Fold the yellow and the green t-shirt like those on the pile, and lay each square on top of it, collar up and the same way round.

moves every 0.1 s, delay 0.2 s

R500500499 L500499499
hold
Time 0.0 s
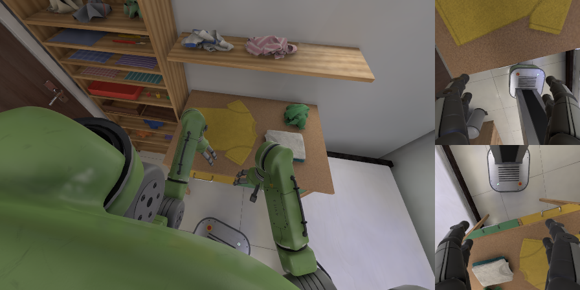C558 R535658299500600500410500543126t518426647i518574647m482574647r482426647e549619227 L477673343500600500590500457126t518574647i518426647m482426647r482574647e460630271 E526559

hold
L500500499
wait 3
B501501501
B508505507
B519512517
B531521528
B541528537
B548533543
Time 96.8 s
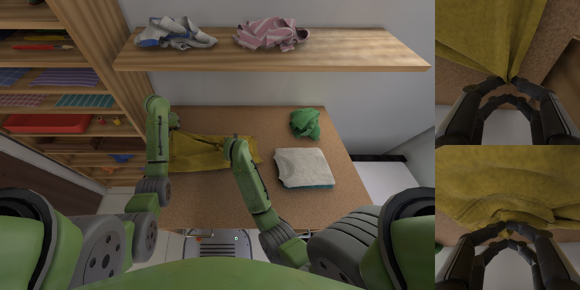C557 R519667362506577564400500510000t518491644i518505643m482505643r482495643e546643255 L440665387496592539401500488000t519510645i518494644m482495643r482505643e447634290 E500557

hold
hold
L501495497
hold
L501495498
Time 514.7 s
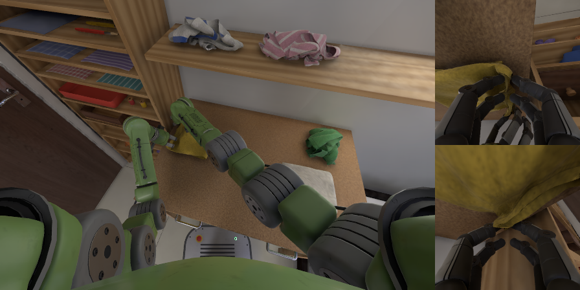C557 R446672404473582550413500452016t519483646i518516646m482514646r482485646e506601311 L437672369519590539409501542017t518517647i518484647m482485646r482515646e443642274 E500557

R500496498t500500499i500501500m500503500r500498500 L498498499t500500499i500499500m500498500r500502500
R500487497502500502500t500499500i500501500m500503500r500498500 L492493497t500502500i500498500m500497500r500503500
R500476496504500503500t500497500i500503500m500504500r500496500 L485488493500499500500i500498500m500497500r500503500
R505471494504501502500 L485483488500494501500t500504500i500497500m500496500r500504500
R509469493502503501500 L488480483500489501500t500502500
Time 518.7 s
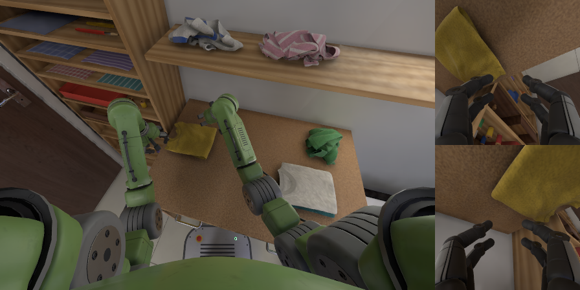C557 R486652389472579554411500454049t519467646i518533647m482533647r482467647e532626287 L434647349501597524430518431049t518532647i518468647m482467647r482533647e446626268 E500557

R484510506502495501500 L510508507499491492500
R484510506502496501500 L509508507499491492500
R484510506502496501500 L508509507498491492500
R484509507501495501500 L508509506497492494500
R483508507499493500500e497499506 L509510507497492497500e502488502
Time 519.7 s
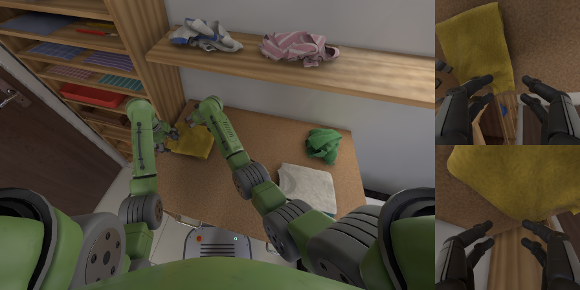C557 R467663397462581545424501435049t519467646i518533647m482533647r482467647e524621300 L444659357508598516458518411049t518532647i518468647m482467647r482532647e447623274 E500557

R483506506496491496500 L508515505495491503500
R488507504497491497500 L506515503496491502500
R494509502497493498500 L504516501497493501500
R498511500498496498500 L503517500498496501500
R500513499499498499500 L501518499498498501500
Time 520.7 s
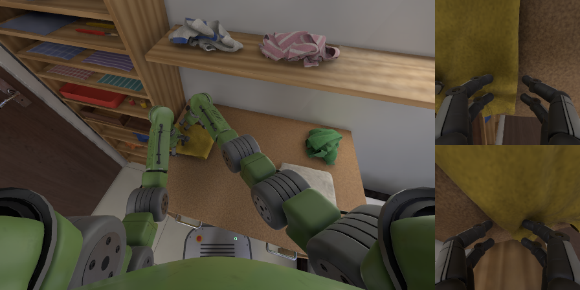C557 R458677401462587531436500423049t519467646i518533646m482533647r482467647e516607313 L447679359501600505473505404048t518532647i518468647m482467646r482532647e449626279 E500557

hold
hold
hold
hold
hold
R502503500495500503500 L500500499503500499500
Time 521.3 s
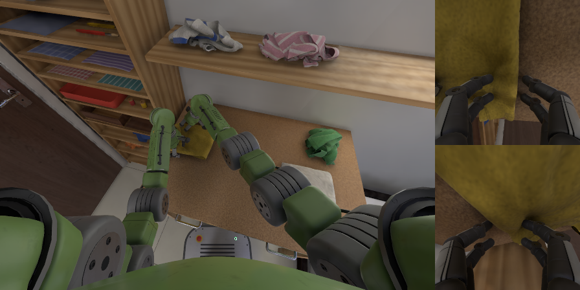C557 R458677401462587530436499423049t519467646i518532646m482533647r482467647e516606314 L447679360501600506473506404048t518532647i518468647m482467646r482532647e449626280 E500557

R503502500491500507500e502472521 L500499498506500498500
R503500500493500506500i500500501 L500499498505500499500
Rt500502500i500498501m500497500r500503500 Lt500497500i500503500m500503500r500497500
R501499498t500503500i500496500m500495499r500505499 L501499500501500500500t500496499i500505499m500504499r500496499
R501499496500500500500t500509498i500487497m500486497r500513497 L501500500501500500500t500491498i500512497m500512497r500488497
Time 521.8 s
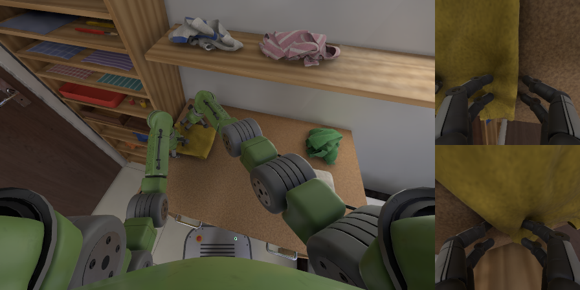C557 R459676401456587522437488423048t519468646i518532647m482532647r482468647e516596320 L447678359503599512473512404047t518531647i518468647m482468646r482531647e449628275 E500557

R500499496499500501500t500504500i500495500m500496500r500504500 L501500501502500499500t500497500i500504500m500504500r500497500
Rt500504499i500494499m500495499r500505499 L501500501502500499500t500496499i500506499m500506499r500494499
R501499498499500501500t500511498i500483496m500485496r500515496e501500500 L501500501502500500500t500487496i500519494m500518495r500482495
R501499496498500502500t500521493i500471489m500472489r500528489e502505498 L501499500502500500500t500477492i500531487m500531488r500469487
R501499496t500524491i500466484m500468485r500532485e502504498 L502499500t500477491i500531486m500531486r500469486
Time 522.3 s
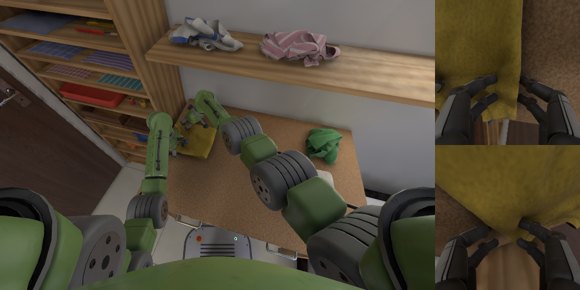C557 R458676400455587521437485424030t519477645i518523645m482520645r482480644e516596321 L447678360504599515473515405025t518521645i518480644m482480644r482519644e449629275 E500557

R501499497t500519493i500472487m500477489r500524489e500500499 L501499501501500500500t500484494i500521491m500522490r500479491
R500499498t500511497i500480492m500485494r500516494e499498500 L501501501t500489496i500516494m500518493r500483493
R500500497t500510497i500481493r500514495 L501501501t500488496
R500500497m500485494 L502500501m500519492r500483492
R500499497t500513495i500479490m500482492r500517492e501507496 L501499501t500485493i500520490m500522489r500479489
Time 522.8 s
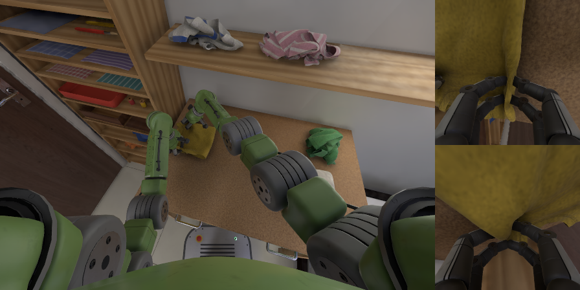C557 R457676400454587519437483424002t519491643i518509643m482506641r482495641e516596321 L447678361504599516473517405001t519510643i518493642m482491642r482508642e449629275 E500557

R500499496t500514494m500482491r500518491e501510495 L501499502t500483492i500523488m500525487r500476488
R499499496t500517492i500475487m500478488r500522488e501510495 L501499502t500482491i500524487m500526486r500475486
R499499496t500519490i500472484m500475485r500525485e500508496 L502498502t500481490i500525486m500527485r500474485
R499499496e500507496 Lt500480490i500526485m500528484r500473485
R499498496t500520490i500471483r500525485e500504497 L501498501
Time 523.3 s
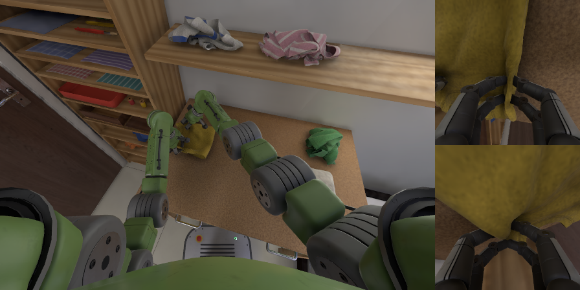C557 R457675399454587519437484424002t519491644i518508644m482505643r482495642e517600319 L448678362504599516473517405000t519510644i518493642m482491643r482508643e449628276 E500557

Rt500520489m500474484e500502498 Lt500480489r500473484
L501499500t500479489i500527484m500529483r500472484
Rr500526484
hold
Lr500472483
hold
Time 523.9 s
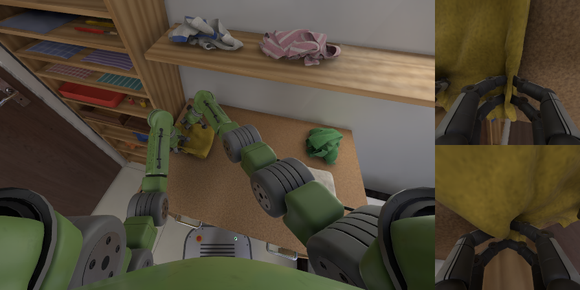C557 R456675398454587519437484424001t519490644i518508644m482505643r482495642e517602318 L448677363504599516473517405000t519509645i518493643m482491644r482508643e449628277 E500557

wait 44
L501498499
R500495497502501500500 L501494498502500499500
R501490496504502500500 L501490497503500499500
R502488494506502500500 L501488496503500499500
R502486495506502500500 L501487496504500499500
R501487495506501499500t500521489 L501487497504500499500
R501487496506501499500 L501487497503500499500
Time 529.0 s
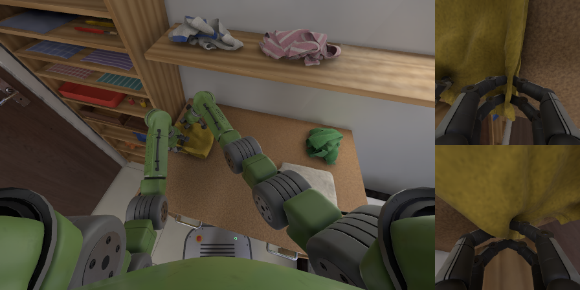C557 R457671397455585527435489425001t519490644i518508644m482505643r482495642e519612311 L448673362506598521474522406000t519509645i518493643m482491644r482508643e449628273 E500557

R502488496506502500500 L501487497503500499500
R502487497506502500500i500471482 L501488496503500499500
R501488496505502499500 L501487497504500499500
R501488496505501499500 L501488497r500472483
R501492497 L501492497502500500500
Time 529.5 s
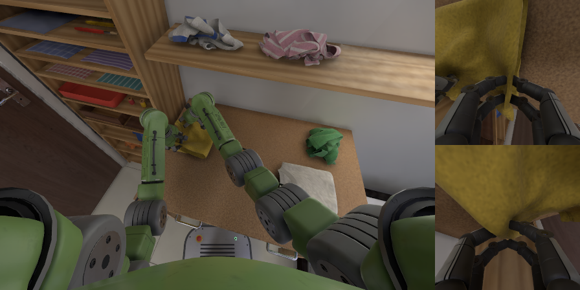C557 R457664396457582537433498426001t519491645i518508644m482505643r482495642e520618304 L449666361508596527474528408000t519509645i518493643m482491644r482508643e448628270 E500557

hold
hold
hold
hold
hold
